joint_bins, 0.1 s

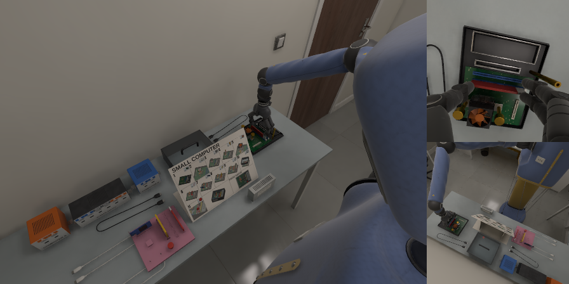R joints 88 59 -121 75 -58 7 -75, 743 -663 65, -2 1 -100, -100 -5 2, 95, tips 0 -60 176, 15 58 178, -15 57 176. Torso joints 855. Base. Camera 135 196 1065, 52 -42 -74, -65 -76 -3

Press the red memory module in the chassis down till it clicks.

128 128 128 128 128 128 128 162 128 128 128 128 128 128 128 129 128 128 128 128 128
